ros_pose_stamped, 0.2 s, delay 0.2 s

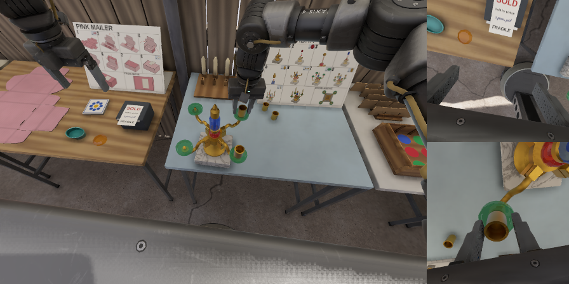R 565 -40 176, 0 0 -100, -12 99 0, 41. L 474 421 314, 0 0 -100, 0 -100 0, 110. Base. Camera 120 9 635, 54 7 -84, 12 -99 0
right_pose: {position: {x: 0.5648, y: -0.0401, z: 0.1762}, orientation: {x: -0.061, y: 0.998, z: 0.000, w: 0.000}}
right_gripper: {position: 0.0409}
left_pose: {position: {x: 0.4740, y: 0.4215, z: 0.3142}, orientation: {x: 1.000, y: 0.000, z: 0.000, w: 0.000}}
left_gripper: {position: 0.1100}
base: {forward: 0.0000, left: 0.0000, turn_left: 0.000}

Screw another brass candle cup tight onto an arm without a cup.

right_pose: {position: {x: 0.5678, y: -0.0645, z: 0.2470}, orientation: {x: -0.060, y: 0.998, z: 0.000, w: 0.001}}
left_pose: {position: {x: 0.4739, y: 0.4213, z: 0.3143}, orientation: {x: 1.000, y: 0.000, z: 0.000, w: 0.000}}
